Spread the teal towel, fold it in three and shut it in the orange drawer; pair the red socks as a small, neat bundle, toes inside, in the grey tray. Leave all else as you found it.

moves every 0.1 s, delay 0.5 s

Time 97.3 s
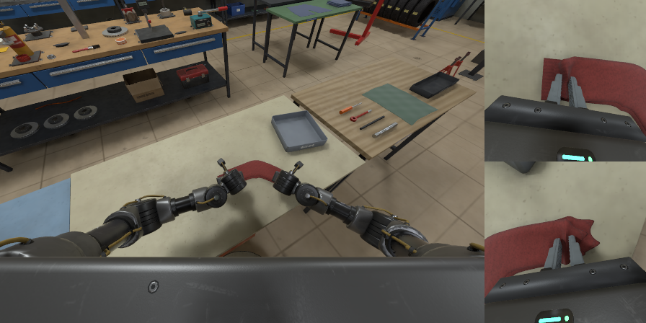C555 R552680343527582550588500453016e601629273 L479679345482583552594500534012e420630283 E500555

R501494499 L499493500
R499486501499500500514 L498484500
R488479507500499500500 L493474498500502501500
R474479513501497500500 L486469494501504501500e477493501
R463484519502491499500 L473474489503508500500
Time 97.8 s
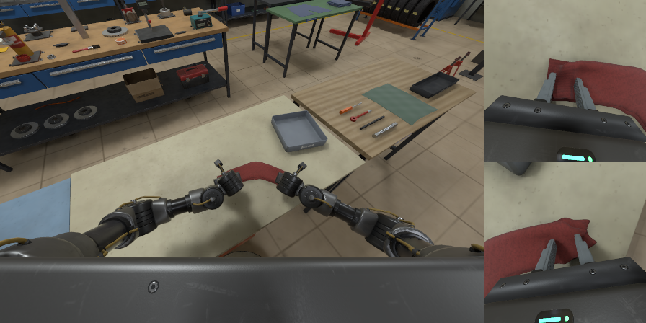C555 R554680342526582550588501453036e604628271 L477680343482583552594500534036e418630282 E500555

R459493522503485498500 L462483484504511500500
R459498522504482498500 L457488482504512501500
R459501521503482499500 L457487481504513501500
R463509519500486500500 L458487481505513501500
R468515517498491501500 L461488482505512501500
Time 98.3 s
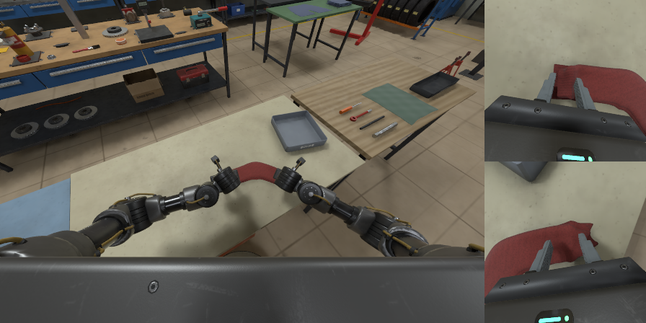C555 R549673344525582551589501454050e600629273 L473670342482583553595500531036e412628283 E500555

R480512510498495501500 L475492490503507500500
R492505504499498501500 L490497496
hold
L502500500500500501500
L501500500
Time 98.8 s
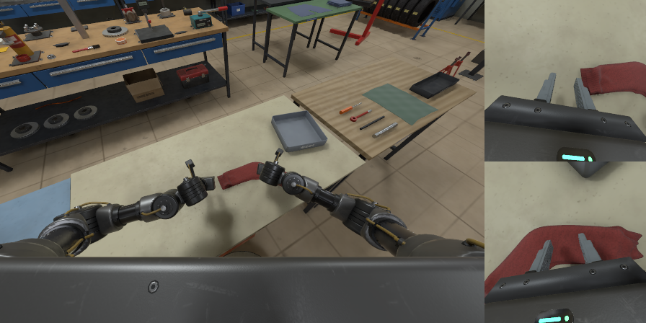C555 R529672355512580559598500480050e589628283 L453662332494578562600500510036e383620273 E500555

hold
hold
L500500500
R500503499
R499509497
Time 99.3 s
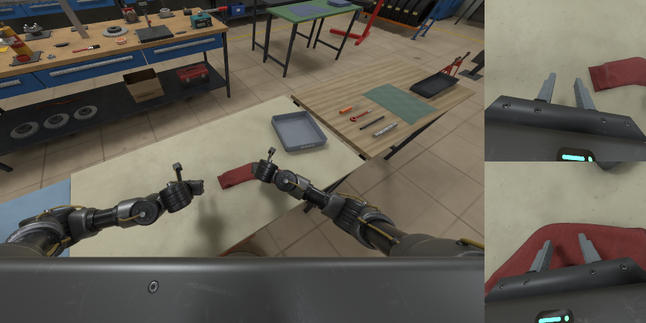C555 R524676358509581558599500484050e584629283 L447660330498577564600500503036e374616269 E500555

R497512497
R498511498
R498507499500500500487
hold
R499503499500500500490
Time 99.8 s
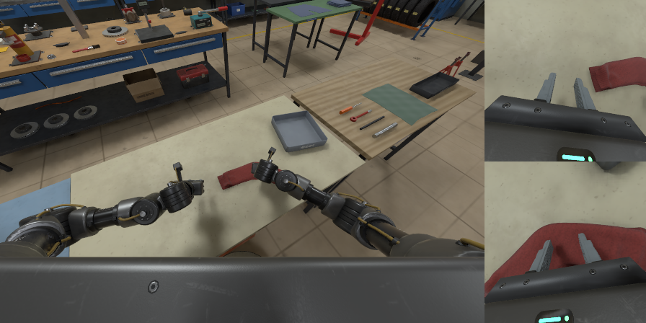C555 R524676358509581558599500484050e584629283 L447660330498577564600500503036e375615270 E500555

R499503500500500500490
R499503500499500500490
R498503500499500500490
hold
R499503500500500500490
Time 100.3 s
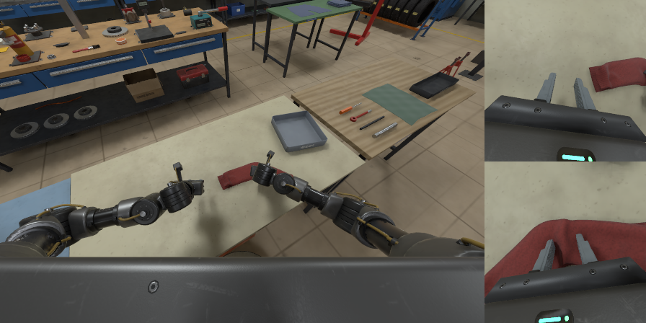C555 R523680357509581558599500484037e584629284 L447660330498577564600500503036e375615270 E500555

R499503500500500500490
R499503500499500500490
R499503500499500500490
R500503500499500500491
R500503500500499500491
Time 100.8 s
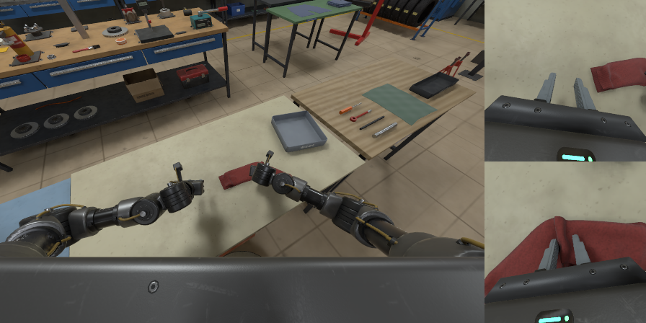C555 R522680357509581558599500484028e583629285 L447660330498577564600500503036e375615270 E500555

R500503500500499500492
R500503500500500500495
hold
R500503500499500500500
hold
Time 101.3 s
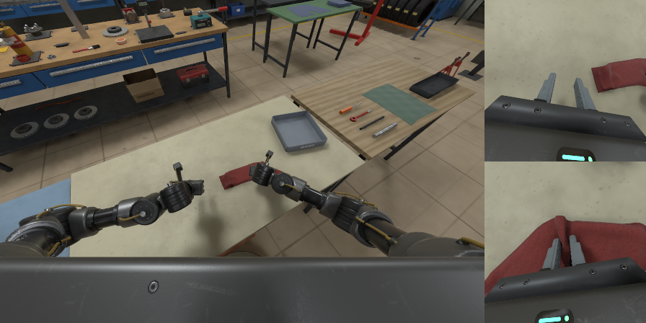C555 R522680357510581558599500484016e583629285 L447660330498577564600500503036e375615270 E500555

hold
hold
R503485501502500500500
R505467503505499499500
R508455507507498499500
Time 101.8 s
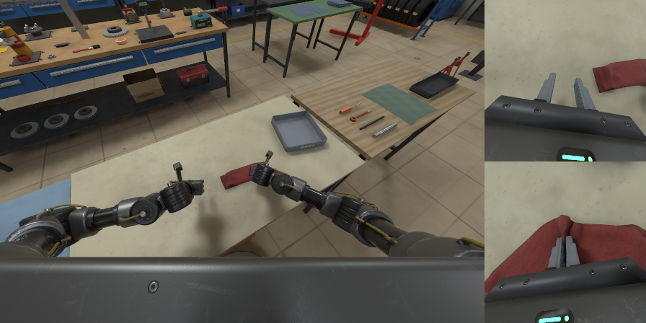C555 R522680357509580559599500484006e583628285 L447660330498577564600500503036e375615270 E500555

R509454507508497499500
R513452510510495500500
R515453512511493500500
R518453514512491500500
R521452516513489500500
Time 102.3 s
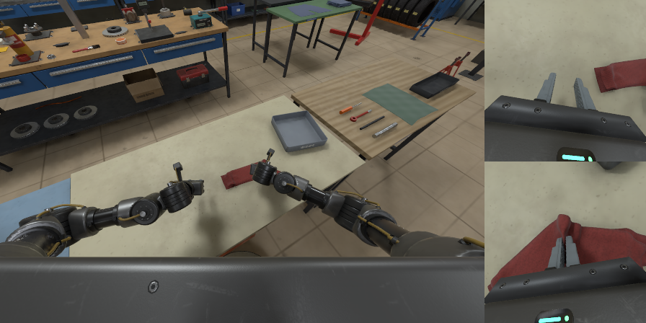C555 R523673357509579561599500485006e586627286 L447660330498577564600500503036e375615270 E500555

R522452516513489500500e540471503
R522453516513489500500e539471501
R523456518512490501500e535474496
R525462519510491501500e531480491
R530468522508493500500
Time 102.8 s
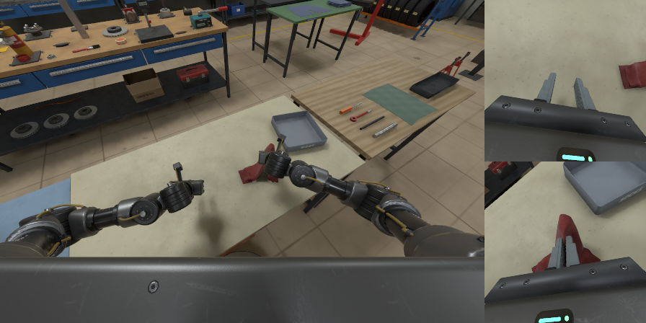C555 R530649363503566575600502495006e599617291 L447660330498577564600500503036e375615270 E500555

R534475525506494500500
R536483527504496500500
R540488530
R541492531
R542493532e513481499
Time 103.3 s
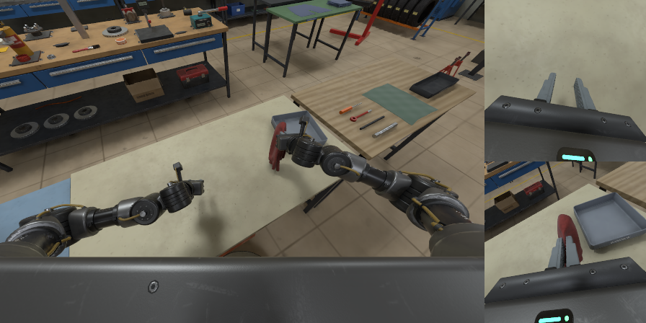C555 R541626372488549586599501513006e618604290 L447660330498577564600500503036e375615270 E500555

R542494531500499500500e511482500
R543493531e508484502
R542494531e504489503
R543494532e502488506
R542494532
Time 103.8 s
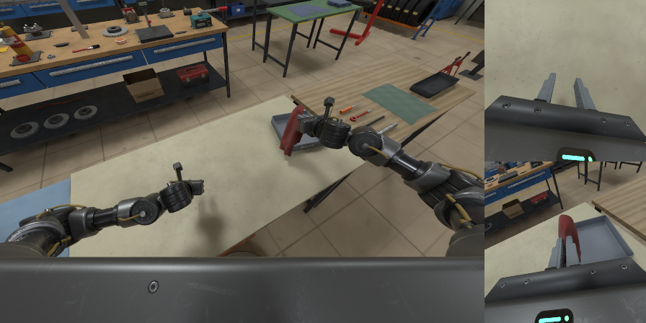C555 R561617387483543588598500519006e628595287 L447660330498577564600500503036e375616270 E500555

R542494532
R541493531
R540493529
R526496518
R509499506
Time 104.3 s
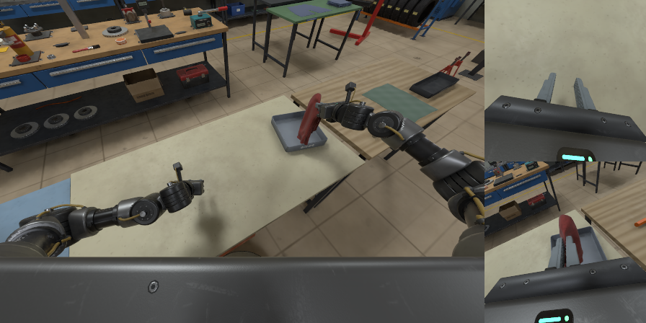C555 R582614404482543588598500520006e631587289 L447660330498577564600500503036e375616270 E500555

hold
hold
hold
R500500500500499500500
hold
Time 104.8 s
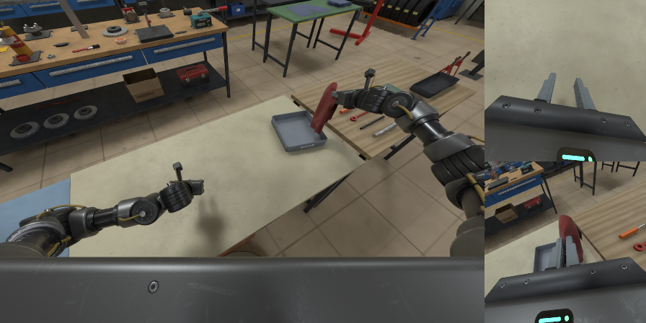C555 R602611418481543588598500520006e628582295 L447660330498577564600500503036e375616269 E500555

hold
hold
hold
hold
hold
